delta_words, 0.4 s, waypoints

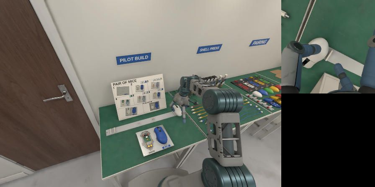R 293 637 560, 0 100 1, -100 0 -5, 49, tips 0 -35 158, 124 0 138, 0 33 158, -124 0 138. Base. Camera 708, 0 64 76, 100 0 0

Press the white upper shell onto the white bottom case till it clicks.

R right 16 down 5 away 41 ccw 4 open 27t500487500i501500500m500514500r500500500 B500500500
